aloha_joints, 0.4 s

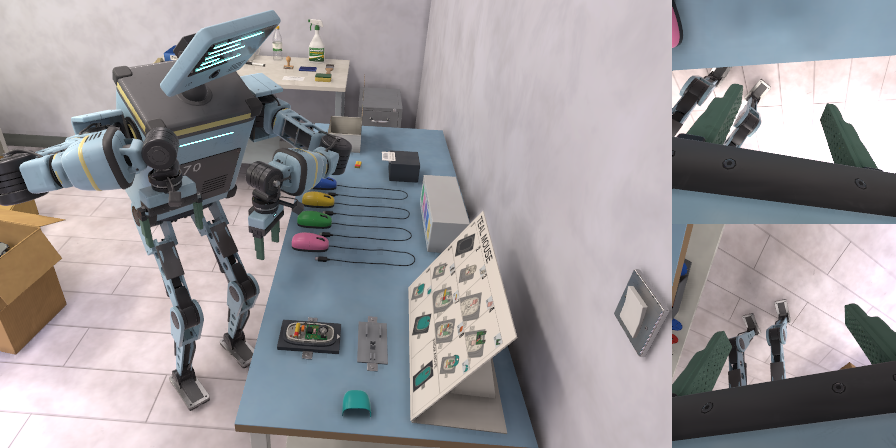R joints 135 51 -88 109 -74 101 -120, 463 -248 1052, 0 0 -100, 0 -100 0, 110. L joints 108 10 -78 92 81 -101 109, 476 -9 915, -1 0 -100, 48 -88 -1, 76. Torso joints 391. Base. Camera 1405 -599 1699, -62 56 -54, 65 76 3
[1.891, 0.180, -1.364, 1.607, 1.414, -1.756, 1.895, 0.69, 2.360, 0.897, -1.528, 1.908, -1.299, 1.766, -2.100, 1.00, 0.391, 0.000, 0.000, 0.000]

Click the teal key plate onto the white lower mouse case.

[1.891, 0.176, -1.365, 1.598, 1.413, -1.756, 1.890, 0.69, 2.358, 0.897, -1.530, 1.902, -1.301, 1.766, -2.107, 1.00, 0.391, -0.019, 0.020, -0.025]
